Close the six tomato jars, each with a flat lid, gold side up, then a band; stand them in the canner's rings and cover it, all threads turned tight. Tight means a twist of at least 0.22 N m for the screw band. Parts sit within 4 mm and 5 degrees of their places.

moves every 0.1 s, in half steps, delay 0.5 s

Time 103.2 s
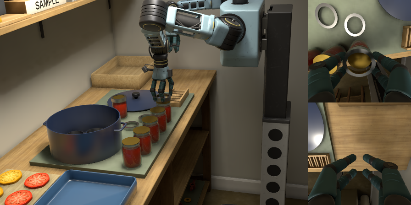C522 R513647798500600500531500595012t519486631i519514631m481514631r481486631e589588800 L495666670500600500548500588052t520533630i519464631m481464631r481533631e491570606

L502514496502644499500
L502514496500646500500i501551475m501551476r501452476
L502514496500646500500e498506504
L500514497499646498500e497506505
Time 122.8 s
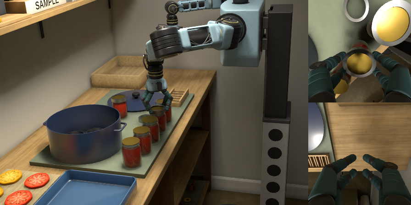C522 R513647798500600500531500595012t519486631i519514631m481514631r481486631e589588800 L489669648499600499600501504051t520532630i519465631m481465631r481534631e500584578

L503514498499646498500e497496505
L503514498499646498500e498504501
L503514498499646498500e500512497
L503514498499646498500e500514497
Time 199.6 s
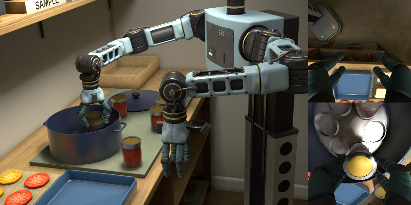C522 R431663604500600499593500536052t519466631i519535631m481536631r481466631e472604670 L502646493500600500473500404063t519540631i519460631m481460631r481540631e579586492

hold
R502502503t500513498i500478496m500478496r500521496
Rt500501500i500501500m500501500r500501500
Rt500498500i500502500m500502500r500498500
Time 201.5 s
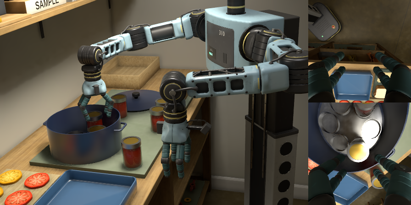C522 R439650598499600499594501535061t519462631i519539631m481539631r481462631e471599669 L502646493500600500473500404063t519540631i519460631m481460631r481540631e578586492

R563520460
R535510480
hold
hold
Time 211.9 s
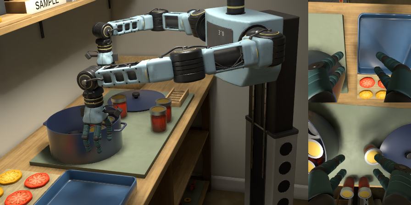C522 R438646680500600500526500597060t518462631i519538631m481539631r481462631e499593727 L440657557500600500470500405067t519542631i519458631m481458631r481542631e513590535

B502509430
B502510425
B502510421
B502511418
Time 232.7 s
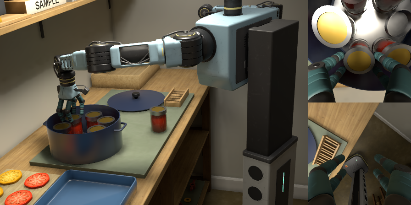C522 R551646752500600500597500526060t518462631i519538631m481539631r481462631e623593722 L403662635499600501462501408060t519537630i519460631m481460631r481538631e448591572

L657512521
L663526522
L663530522
L665532522
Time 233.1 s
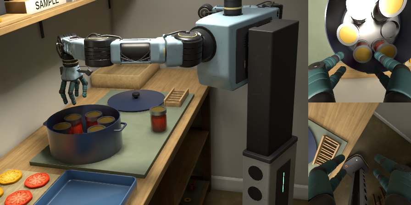C522 R552646752500600500597500526060t518462631i519538631m481539631r481462631e623593722 L413645636498600502462501408060t519538630i519461631m481461631r481538631e448584566

L665532522e497504538
L665532522499500496500e497500551
L663532522e498504565
L663532522e501506578
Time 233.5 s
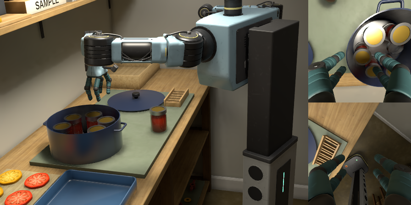C522 R552646752500600500597500526060t518462631i519538631m481539631r481462631e623593722 L439647640498600501462500408061t518538631i519461631m481461631r481538631e448583564

L650528519e505512583
L628524516
L591518509
L554510503
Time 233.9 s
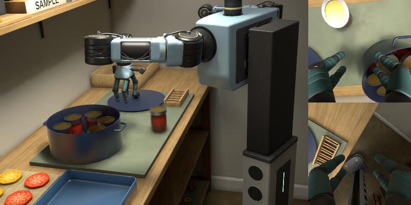C522 R552646752500600500597500526060t518462631i519538631m481539631r481462631e623594722 L468653645499600500462500408061t518538631i519461631m481461631r481538631e448584570

hold
hold
hold
hold
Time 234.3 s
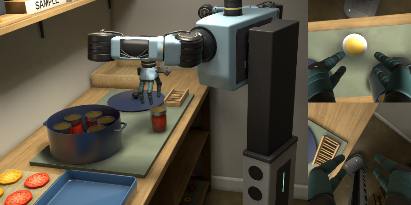C522 R552646752500600500597500526060t518462631i519538631m481539631r481462631e623594722 L487657647499600500462500408061t518538631i519461631m481461631r481538631e449585583

hold
hold
hold
L499500496
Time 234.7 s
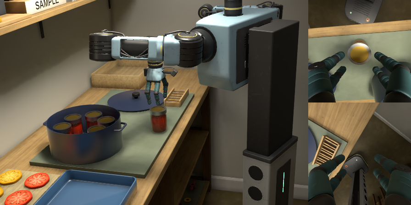C522 R552646752500600500597500526060t518462631i519538631m481539631r481462631e623594722 L489657647500600500462500408061t518538631i519461631m481461631r481538631e449586584

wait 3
L500532500t500504500i500497500m500497500r500504500
L500562500498500501500
L500574500
L500564497
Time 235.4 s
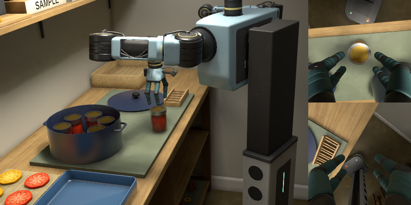C522 R552646752500600500597500526060t518462631i519538631m481539631r481462631e623594722 L489657647500600500462500408061t518538631i519461631m481461631r481538631e449586584

L500540497
hold
hold
hold
hold
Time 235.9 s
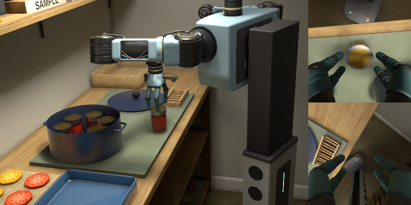C522 R552646752500600500597500526060t518462631i519538631m481539631r481462631e623594722 L489667648500600499462499408067t518542631i519459631m481459631r481542631e449591586

Lt500489500i500512500m500511500r500488500
hold
Lt500489500i500512500m500511500r500488500
Lt500497499i500507499m500507499r500494499
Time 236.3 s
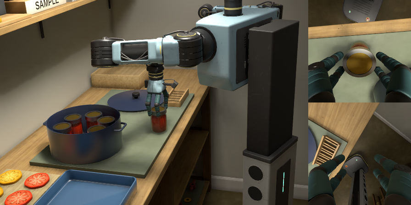C522 R552646752500600500597500526060t518462631i519538631m481539631r481462631e623594722 L489670648500600499462499408068t518542631i519458631m481458631r481542631e449592587

Lt500486497i500524495m500523495r500478495
Lt500476493i500538487m500538487r500464488
Lt500473492i500542484m500542484r500460485
Lm500541485
Li500541485
hold
L499480496500502500500
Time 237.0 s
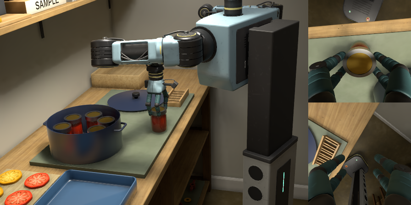C522 R552646752500600500597500526060t518462631i519538631m481539631r481462631e623594722 L489670648500600499462499408054t519535631i519464631m481464631r481535631e449592587

L495446494e496470488
Re494496502 L482408486500508500500e495452468
L463376473500514500500e494440444
L442362459500524500500e495442420
L422362447500530500500e499448399
L405376435500538500500e506460388
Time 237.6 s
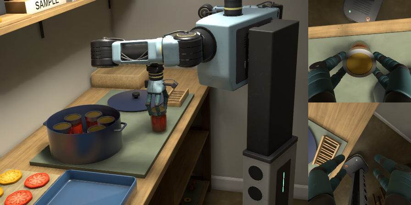C522 R552646752500600500597500526060t518462631i519538631m481539631r481462631e623593722 L489669648500600500461499408053t519535631i519465631m481465631r481534631e449591586

L390396426500542500500
L377422419500548500500
L368452414498552501500
L361476409498554501500
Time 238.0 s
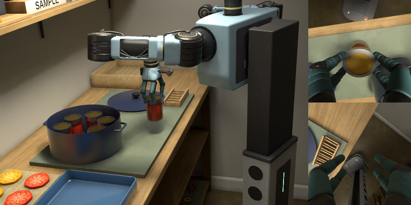C522 R552646752500600500597500526060t518462631i519538631m481539631r481462631e623593722 L483650644500600500454500411053t519535631i519465631m481465631r481534631e448581574

L359490405498554501500
L357498404498556501500
L357502404498556501500
L357504404497556502500
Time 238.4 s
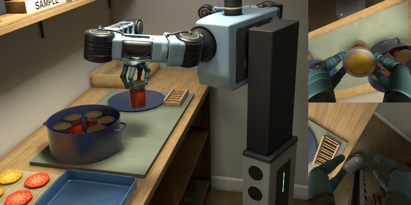C522 R552646752500600500597500526060t518462631i519538631m481539631r481462631e623593722 L462633631500600501431501428053t519535630i519465631m481465631r481534631e450580554

L356508405498554504500
L369512412498550504500e510502484
L389512425500542503500
L422508444500532503500
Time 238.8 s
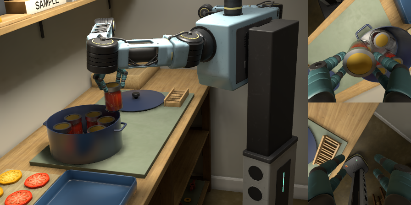C522 R551646752500600500597500526060t518462631i519538631m481539631r481462631e623593722 L441632618501600501414501449053t519535630i519465631m481465631r481534631e455584541

L457502468
hold
hold
L502496499498500501500
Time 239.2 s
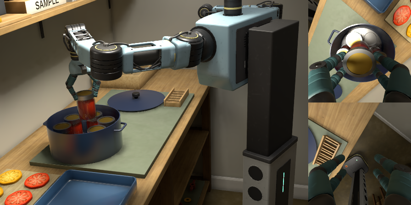C522 R551646751500600500597500526060t518462631i519538631m481539631r481462631e623593722 L417635603501600501402501479053t519535630i519465631m481465631r481534631e457585537

hold
hold
hold
hold
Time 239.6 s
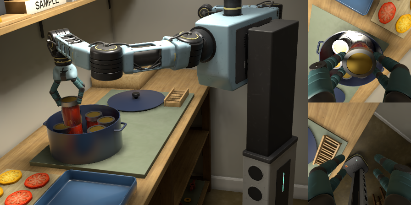C522 R551646751500600500597500526060t518462631i519538631m481539631r481462631e623593722 L411635599500600501401500487053t519535630i519465631m481465631r481534631e457585537

L504494499
L506494501
hold
hold
hold
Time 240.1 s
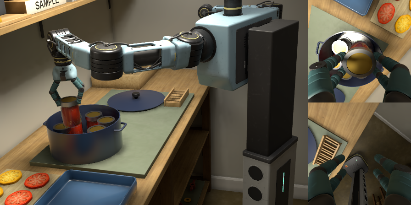C522 R551646751500600500597500526060t518462631i519538631m481539631r481462631e623593722 L411635599500600500401500487053t519535630i519465631m481465631r481534631e457585537

L503526500
L503560500503500500500
L502596499
L502614499
L503616498
L503608498
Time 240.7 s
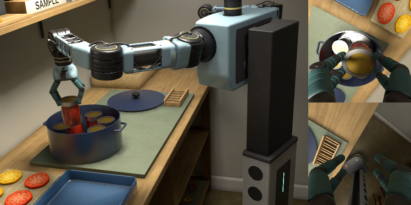C522 R551646752500600500597500526060t518462631i519538631m481539631r481462631e623593722 L411635599500600500401500487053t519535630i519465631m481465631r481534631e457585537

L503582498
L504558499
L504538499
L504530499t499475494i501541485m501540485r501461486
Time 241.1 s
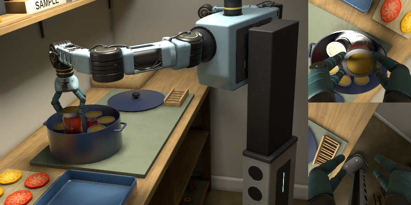C522 R551646751500600500597500526060t518462631i519538631m481539631r481462631e623593722 L411651599500600501401500487053t519535630i519465631m481465631r481534631e457588538

L503518498i501541485m501540485r501461486
Li501541485m501540485r501461486
Li501541484m501540485r501461485
Li501541485m501540485r501461486
